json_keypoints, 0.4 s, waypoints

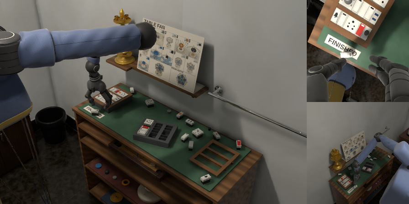R 642 -4 105, 9 2 -100, 41 -91 2, 63, tips 0 -44 177, 15 42 178, -15 42 178. Base. Camera -387 -1335 1238, 62 55 -56, 66 -75 -1
{"arm": {"points": [631.3, -6.7, 224.2, 624.9, 34.1, 104.1, 659.0, -42.0, 105.4], "thumb": [0.0, -44.1, 176.7], "index": [15.2, 41.7, 178.1], "middle": [-15.2, 41.9, 178.0]}, "base": [0.0, 0.0, 0.000]}

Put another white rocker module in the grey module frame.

{"arm": {"points": [618.4, 30.9, 208.8, 609.1, 71.2, 88.7, 654.1, 0.9, 90.6], "thumb": [0.0, -43.8, 176.7], "index": [15.2, 42.0, 178.2], "middle": [-15.2, 41.6, 178.0]}}
